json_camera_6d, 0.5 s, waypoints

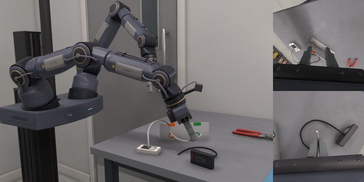R 190 152 907, 45 89 9, -6 14 -99, 4. L 77 -5 1181, 14 97 -21, 84 0 54, 34. Camera 1158, -3 -99 -15
{"right": {"position": [0.190, 0.152, 0.907], "rotation": [0.889, -0.444, -0.115, -0.060, 0.136, -0.989], "gripper": 0.004}, "left": {"position": [0.077, -0.005, 1.181], "rotation": [-0.525, 0.253, 0.813, 0.840, 0.001, 0.543], "gripper": 0.034}}

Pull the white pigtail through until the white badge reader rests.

{"right": {"position": [0.152, 0.143, 0.948], "rotation": [0.807, -0.429, 0.405, 0.491, 0.107, -0.864], "gripper": 0.000}, "left": {"position": [0.105, 0.048, 1.173], "rotation": [-0.278, 0.436, 0.856, 0.954, 0.023, 0.298], "gripper": 0.034}}
